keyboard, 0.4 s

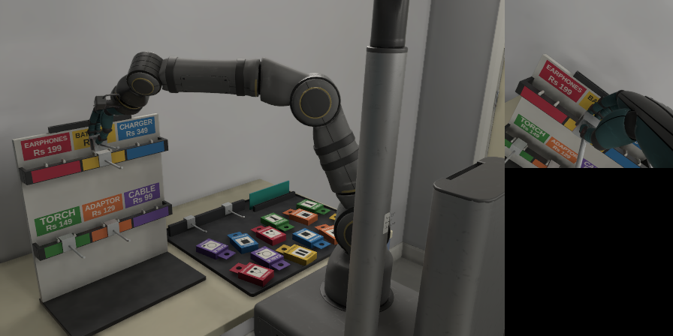R -323 283 955, -28 96 4, -62 -21 76, 16, tips 15 44 100, 18 72 105, 4 73 105. Base. Camera 682, 0 34 94, 100 0 0

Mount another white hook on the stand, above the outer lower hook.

> a64 f13 s14 i1 q1 j2 x15
